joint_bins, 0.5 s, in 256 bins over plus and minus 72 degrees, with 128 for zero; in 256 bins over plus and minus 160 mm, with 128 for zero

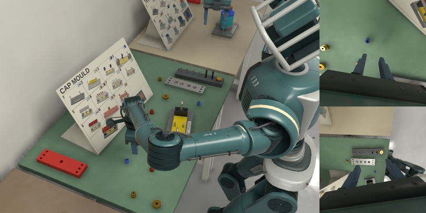R joints 131 72 -104 104 -71 111 -71, 379 -380 301, 0 0 -100, -97 -26 0, 70. L joints 104 46 -117 100 98 -72 64, 470 231 73, -1 -1 -100, 25 -97 1, 34. Torso joints 400. Base. Camera 61 967 1046, 29 -68 -68, -92 -40 1

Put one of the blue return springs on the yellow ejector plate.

128 128 128 128 128 128 128 161 123 128 129 116 129 129 116 80 128 128 128 128
